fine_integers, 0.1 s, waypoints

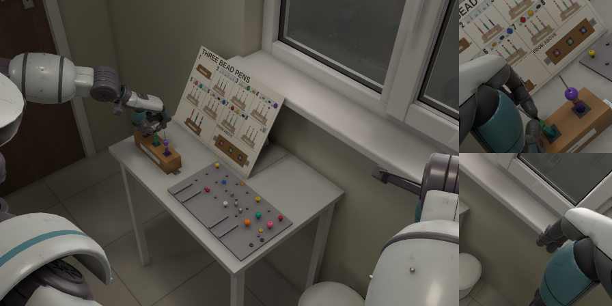R 594 -582 1175, -1 0 -100, 100 0 -1, 119, tips 21 -14 152, 30 130 154, 6 130 155. L 758 327 828, 5 -2 -100, -92 38 -6, 0, tips 24 -45 134, 27 -71 136, 9 -56 79. Base. Camera -16 -640 1823, 57 47 -67, 64 -77 0
59427,-58232,117547,-22171,-22170,83,11900,2127,-1355,15192,2995,12957,15361,573,13025,15452,75782,32740,82800,-17294,25831,-714,0,2410,-4452,13354,2698,-7083,13580,860,-5585,7935,0,0,0

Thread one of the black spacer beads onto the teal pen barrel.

59388,-58228,117498,-22222,-22204,4,11900,2124,-1353,15192,2996,12954,15362,572,13023,15453,75785,32748,82884,-17181,25901,-742,0,2420,-4361,13332,2700,-7186,13563,862,-5594,7937,16,-101,10
